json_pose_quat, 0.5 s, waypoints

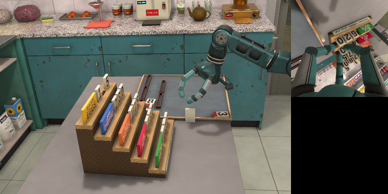R 422 84 112, 48 59 -65, 19 65 73, 26, tips 0 -23 151, 18 10 152, -18 10 152. Base. Camera 179 1066 644, 34 -82 -46, -93 -35 -6
{"arm": {"position": [0.422, 0.084, 0.112], "rotation": [0.193, 0.187, 0.888, 0.373], "gripper": 0.026, "thumb": [0.000, -0.023, 0.151], "index": [0.018, 0.010, 0.152], "middle": [-0.018, 0.010, 0.152]}, "base": [0.000, 0.000, 0.000]}

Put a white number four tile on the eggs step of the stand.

{"arm": {"position": [0.424, 0.077, 0.108], "rotation": [0.159, 0.599, 0.675, 0.401], "gripper": 0.030, "thumb": [0.000, -0.023, 0.152], "index": [0.020, 0.011, 0.152], "middle": [-0.019, 0.011, 0.152]}}
